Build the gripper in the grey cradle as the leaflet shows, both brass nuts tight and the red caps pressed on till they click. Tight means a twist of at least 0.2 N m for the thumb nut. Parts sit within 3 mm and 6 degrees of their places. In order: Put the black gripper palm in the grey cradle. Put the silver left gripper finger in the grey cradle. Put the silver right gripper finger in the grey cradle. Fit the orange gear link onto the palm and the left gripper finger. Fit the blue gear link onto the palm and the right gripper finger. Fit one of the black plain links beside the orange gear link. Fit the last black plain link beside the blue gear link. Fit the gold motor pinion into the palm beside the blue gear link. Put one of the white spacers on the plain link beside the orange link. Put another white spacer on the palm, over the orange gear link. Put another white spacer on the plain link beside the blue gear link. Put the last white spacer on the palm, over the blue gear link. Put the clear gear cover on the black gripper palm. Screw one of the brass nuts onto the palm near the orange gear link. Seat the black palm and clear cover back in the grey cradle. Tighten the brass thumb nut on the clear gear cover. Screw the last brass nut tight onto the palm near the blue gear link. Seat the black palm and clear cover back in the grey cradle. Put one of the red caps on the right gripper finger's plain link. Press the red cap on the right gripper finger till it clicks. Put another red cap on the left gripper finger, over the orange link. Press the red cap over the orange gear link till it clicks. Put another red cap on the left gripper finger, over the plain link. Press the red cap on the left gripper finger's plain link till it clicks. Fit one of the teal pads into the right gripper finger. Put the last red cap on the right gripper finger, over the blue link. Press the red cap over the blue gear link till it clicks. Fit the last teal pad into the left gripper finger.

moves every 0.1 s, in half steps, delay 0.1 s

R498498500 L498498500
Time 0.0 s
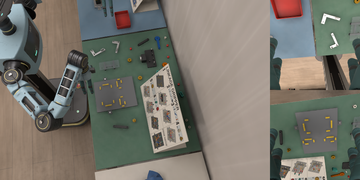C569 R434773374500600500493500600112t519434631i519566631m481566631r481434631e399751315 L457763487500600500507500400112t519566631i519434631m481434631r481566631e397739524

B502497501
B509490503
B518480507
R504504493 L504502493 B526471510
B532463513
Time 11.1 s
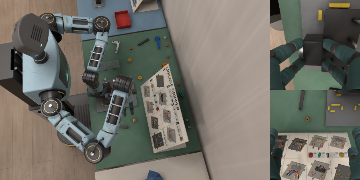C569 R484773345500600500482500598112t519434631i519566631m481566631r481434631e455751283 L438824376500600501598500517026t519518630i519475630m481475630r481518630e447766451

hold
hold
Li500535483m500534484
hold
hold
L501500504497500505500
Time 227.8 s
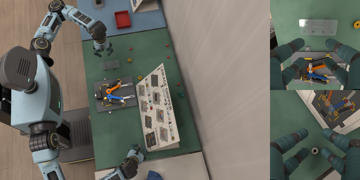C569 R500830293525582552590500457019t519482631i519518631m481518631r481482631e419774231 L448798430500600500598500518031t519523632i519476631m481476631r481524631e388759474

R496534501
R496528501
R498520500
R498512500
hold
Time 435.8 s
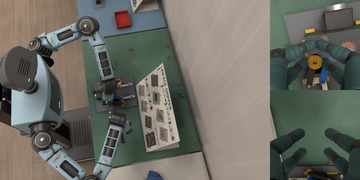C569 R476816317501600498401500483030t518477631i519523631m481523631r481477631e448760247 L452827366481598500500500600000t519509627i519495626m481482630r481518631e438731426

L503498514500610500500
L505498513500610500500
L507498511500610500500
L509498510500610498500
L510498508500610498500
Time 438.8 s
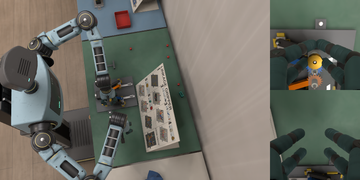C569 R476816317501600498401500483030t518477631i519523631m481523631r481477631e448760247 L456827363503598481402500482000t519509628i519495626m481482631r481517631e435734436

L484498504500612500500
L485498506500606500500
L489498505500578500500
hold
hold
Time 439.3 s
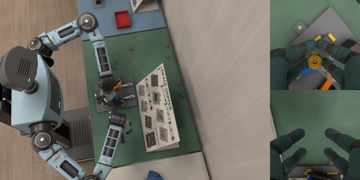C569 R477816317501600498401500483030t518477631i519523631m481523631r481477631e448760247 L453827363489598485418500558000t519509628i519495626m481482631r481517631e436739436

hold
hold
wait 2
Lt500503501i500496501m500510496r500490496
Lt500511503i500487504m500500499r500500499
Lt500516503i500481504m500493500r500507500
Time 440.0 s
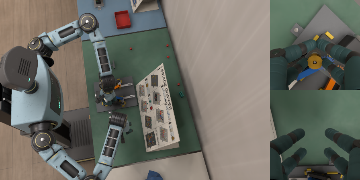C569 R476816317501600498401500483030t518477631i519523631m481523631r481477631e448760247 L453827363488598486423500564000t519509628i519494626m481482631r481517631e436739436

Li500483503m500492500r500508500
L498498500i500489502m500493501r500508500
Lt500503500i500495501m500497500r500504500
Lm500499500r500501500
hold
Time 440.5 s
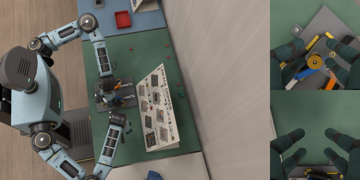C569 R476816317501600498401500483030t518477631i519523631m481523631r481477631e448760247 L453827363488598486423500564034t519525631i519475631m481474631r481526631e436739436

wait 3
L498498500500498500500
L500498500500480500500
L502500500500458500500
L508500498500420500500e496482501
L512500497500386500500
L514500499500364500500
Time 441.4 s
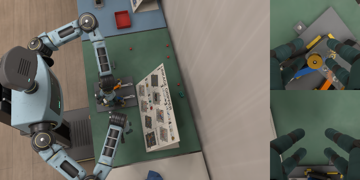C569 R476816317501600498401500483030t518477631i519523631m481523631r481477631e448760247 L454827363491598484412500548035t519526631i519475631m481474631r481526631e436738436

L515498501500352498500
L513498503498348499500
L514498507498346499500e501468477
L513498509498346499500e504472472
L510498514500346500500e506478468
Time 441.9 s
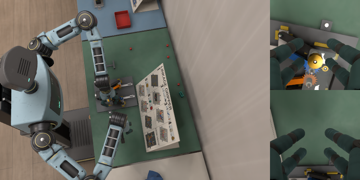C569 R476816317501600498401500483030t518477631i519523631m481523631r481477631e448760247 L457827363509598484411500454035t519526631i519475631m481474631r481526631e435732435

L508498515500344500500
L504498517500344498500
L500498518500344498500
L497500519501346498500e512504466
L492500518502346500500e512506466
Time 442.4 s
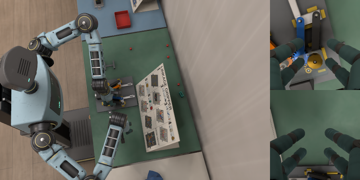C569 R476816317501600498401500483030t518477631i519523631m481523631r481477631e448760247 L459827366518598497486500401035t519526631i519475631m481474631r481526631e437729429

L490500517502346500500e511504469
L485498514500346500500
L482498511500346500500
L481498507502346500500
L481500505502346500500
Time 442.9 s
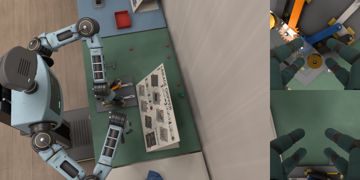C569 R476816317501600498401500483030t518477631i519523631m481523631r481477631e448760247 L458827370509598516585500448035t519526631i519475631m481474631r481526631e439730424

L480500501502346500500e504508493
L479500499502346500500e501504498
L480500495500346500500
L484498492500346500500
L487498489500346500500
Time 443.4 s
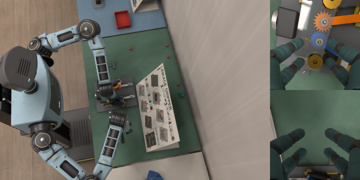C569 R476816317501600498401500483030t518477631i519523631m481523631r481477631e448760247 L454827370491598517587500549035t519526631i519475631m481474631r481526631e440732423

L488498486500346500500
L492500483500346500500
L496500483500354500500
L499498488498394500500
L499498494499438502500
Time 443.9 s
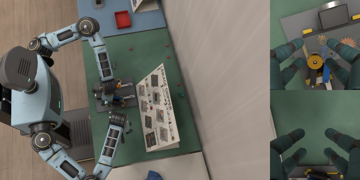C569 R476816317501600498401500483030t518477631i519523631m481523631r481477631e448760247 L452827366482598501501499600035t519526631i519475631m481474631r481526631e438730426

hold
hold
hold
hold
Lt500495500i500506500m500505500r500494500
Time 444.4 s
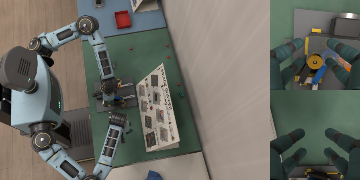C569 R476816317501600498401500483030t518477631i519523631m481523631r481477631e448760247 L452827365481598495474500597035t519526631i519475631m481474631r481526631e438730427

Lt500498500i500502500m500502500r500498500
L498500500500502498500t500496499i500508498m500507498r500493498
Lt500496500i500505500m500504500r500495500
hold
Lt500497501i500503501m500502501r500502501
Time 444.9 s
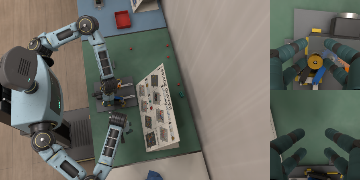C569 R476816317501600498401500483030t518477631i519523631m481523631r481477631e448760247 L452827365482598495474500597023t519520630i519481630m481480630r481520630e438730427

L499498502500504500500t500496500i500504500m500503500
L499500502500510500500t500496500i500503500m500504500
L497500505500524500500t500498499i500503499m500503499r500495499
L496500507500542500500t500496498i500508497m500509497r500488497
L497500511500566500500t500493496i500514494m500515494r500482494
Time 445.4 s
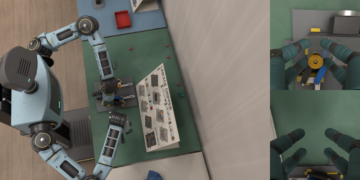C569 R476816317501600498401500483030t518477631i519523631m481523631r481477631e448760247 L452827365481598496479500598014t519516631i519485631m481482631r481521631e438730427

L497500513500586500500t500493497m500515494
L499498513500600500500
L501498514500606500500t500498500i500503499
L503498514500610500500
L505498513500610500500
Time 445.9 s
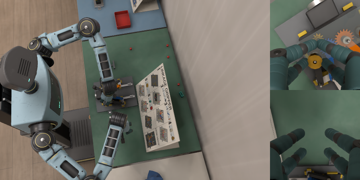C569 R476816317501600498401500483030t518477631i519523631m481523631r481477631e448760247 L452827368482598508542500591000t519510628i519496626m481482630r481518631e439732425

L507498511500610500500
L509498510500610498500e503494485
L510498508500610498500
L510498506500612498500
L511498503500612500500
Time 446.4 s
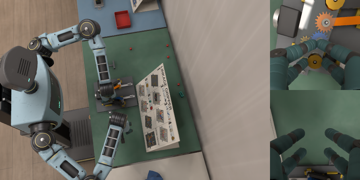C569 R476815317501600498401500483030t518477631i519523631m481523631r481477631e448760247 L454827370493598517593500537000t519509628i519496627m481482630r481518631e440732423

L511498503500610500500
L511498502500610500500
L512498499500610498500
L512498497500610498500
L509498496500610498500
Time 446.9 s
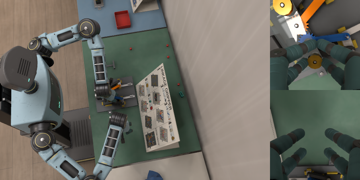C569 R476816317501600498401500483030t518477631i519523631m481523631r481477631e448760247 L457827370506598517593500463000t519509628i519496627m481482630r481518631e439731423

L508498492500610498500e494490510
L508498492500610500500
L506498490500610500500
L503498489500610500500
L501498487500612498500
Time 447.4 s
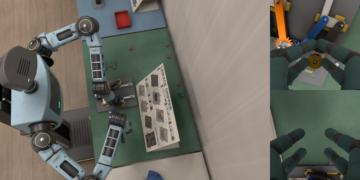C569 R476816317501600498401500483030t518477631i519523631m481523631r481477631e448760247 L459827368517598508542500409000t519509628i519496627m481482630r481518631e438730426

L501498487500612498500
L499498488500610500500e491496523
L497498488500610500500e491498523
L495498489498610500500e491500523
L493498489498610500500
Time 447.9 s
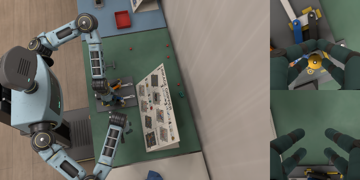C569 R476816317501600498401500483030t518477631i519523631m481523631r481477631e448760247 L459827365518598495467501405000t519509628i519496627m481482630r481518631e437730430

L491498490498610500500
L489498490500612500500
L488498493500612500500
L486498493498612500500
L485498496498610500500
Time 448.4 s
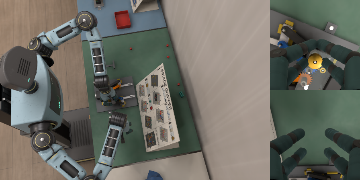C569 R476815317501600498401500483030t518477631i519523631m481523631r481477631e448760247 L458827363509598484411500454000t519509628i519496627m481483630r481518631e436731434

L485498497498610500500
L485498499500610500500e502522508
L484498502500612500500e504522501
L484498504500612500500e506524499
L485498506500606500500e507522494
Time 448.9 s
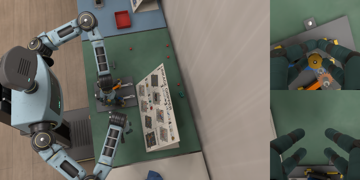C569 R476816317501600498401500483030t518477631i519523631m481523631r481477631e448760247 L455827363495598482404500528000t519509628i519496627m481483630r481518631e436736436

L489498505500578500500
hold
hold
hold
L498498500500502500500
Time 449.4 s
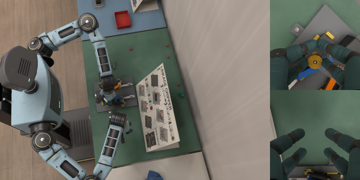C569 R476816317501600498401500483030t518477631i519523631m481523631r481477631e448760247 L453827363488598486423500564000t519509628i519496627m481483630r481518631e436739436

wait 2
Lm500514495
Lt500503501i500497501m500509497r500491497
Lt500510502i500487503m500499499r500500499
Lt500515503i500480504m500493501r500507500
Lt500513502i500482503m500492501r500508500
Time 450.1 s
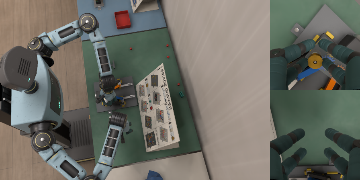C569 R476816317501600498401500483030t518477631i519523631m481523631r481477631e448760247 L453827363488598486423500564009t519515629i519490628m481481630r481519631e437739436

Li500488502m500493501
Lm500496500
Lm500499500r500501500
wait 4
L498498500500496500500
L500498500500480500500
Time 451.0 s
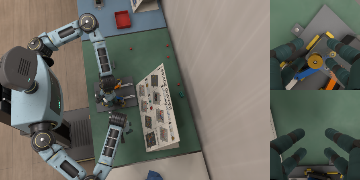C569 R476816317501600498401500483030t518477631i519523631m481523631r481477631e448760247 L453827363488598486423500564034t519526631i519475631m481475631r481526631e437739436

L501498498500458500500
L505500497500420500500
L510500498500386500500e494474501
L514500499500364500500e495466495
L516498500500352498500
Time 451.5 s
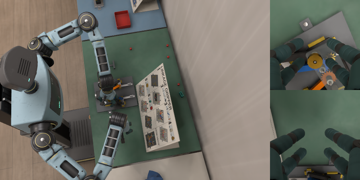C569 R476815317501600498401500483030t518477631i519523631m481523631r481477631e448760247 L455827363495598482403500524035t519526631i519475631m481475631r481526631e436737436

L515498503498348499500
L514498507498346499500
L511498512498346500500
L510498514500346500500e507480469
L506498517500346500500e508484465
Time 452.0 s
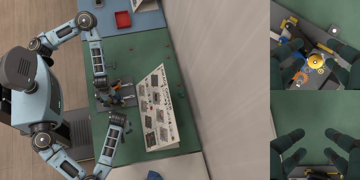C569 R476816317501600498401500483030t518477631i519523631m481523631r481477631e448760247 L458827364513598487430500429035t519526631i519475631m481475631r481526631e436730433

L504498517500346498500
L500498518500344498500
L498500517501344498500
L494500518502344500500e512504466
L490500517502346500500
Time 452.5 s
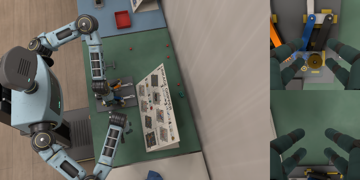C569 R476816317501600498401500483030t518477631i519523631m481523631r481477631e448760247 L459827368518598505528500404035t519526631i519475631m481475631r481526631e437729427

L485498514502346500500
L482498513501346498500
L479498507502346500500
L481500505500346500500e504508493
L480500501500346500500
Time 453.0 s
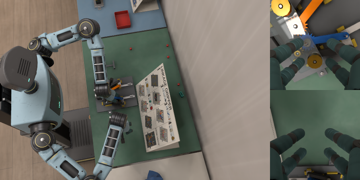C569 R476816317501600498401500483030t518477631i519523631m481523631r481477631e448760247 L456827370504598518597500477035t519526631i519475631m481475631r481526631e439730423

L481500498500346500500
L482498494502346500500
L483498490500346500500
L485498487500346500500
L488500486500346500500
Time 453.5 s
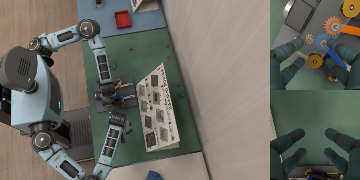C569 R476816317501600498401500483030t518477631i519523631m481523631r481477631e448760247 L453827369488598514575500566035t519526631i519475631m481475631r481526631e439731423

L492500485500346502500e493488514
L496500484500354502500
L497498488498394500500
L499498494498438500500
hold
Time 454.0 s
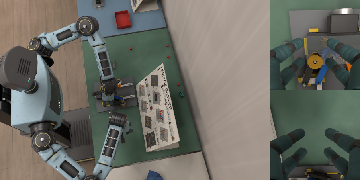C569 R476816317501600498401500483030t518477631i519523631m481523631r481477631e448760247 L452827366482598497481500598035t519526631i519475631m481475631r481526631e438729425

hold
L498500500500498500500
hold
Lt500494500i500506500m500506500r500495500
Lt500495500i500503500m500503500r500496500
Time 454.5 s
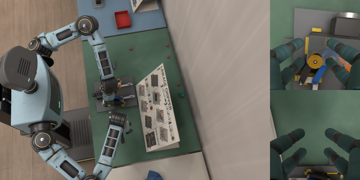C569 R476816317501600498401500483030t518477631i519523631m481523631r481477631e448760247 L452827365482598495474500597035t519526631i519475631m481475631r481526631e438728426

Lt500496499i500507498m500507498r500494499
Lt500496500i500504500m500504500r500496500
Lt500496500i500504500m500504500r500496500
Li500503501m500503501r500497501
Lt500496500i500504500m500498500r500501500
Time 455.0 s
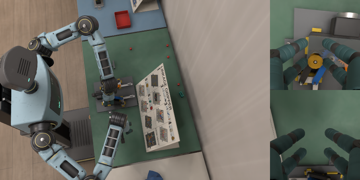C569 R476816317501600498401500483030t518477631i519523631m481523631r481477631e448760247 L452827365482598495474500597020t519518631i519482631m481481631r481520631e438728426

Lt500498499i500503499m500504499r500497499
Lt500495498i500508497m500510497r500490497
Lt500492496i500513494m500516494r500484494
Lt500493497i500512495m500516494r500484494
hold
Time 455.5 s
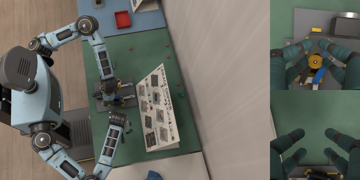C569 R476816317501600498401500483030t518477631i519523631m481523631r481477631e448760247 L452827365482598495474500597002t519510628i519492627m481482631r481519630e438728426

Lt500499500i500503499
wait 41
L497498503500502500500
L497498503500506500500
L497498503500510500500
L497498505500524500500
L498498507500540500500
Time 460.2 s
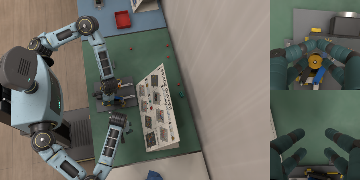C569 R477816317501600498401500483030t518477631i519523631m481523631r481477631e448760247 L452827365481598496477500597000t519509628i519495626m481482631r481518630e438729426

L498500509500564500500
L499500513500586500500
L499498515500600498500
L501498514500604498500
L503498514500606500500r500486495
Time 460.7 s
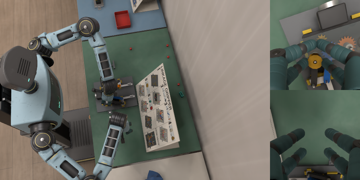C569 R476815317501600498401500483030t518477631i519523631m481523631r481477631e448760247 L452827367481598504520500598000t519509628i519495626m481482631r481518630e439730425

L505498513500608500500
L507498511500608500500
L509498510500608500500
L510498508500608498500
L510498506500608498500
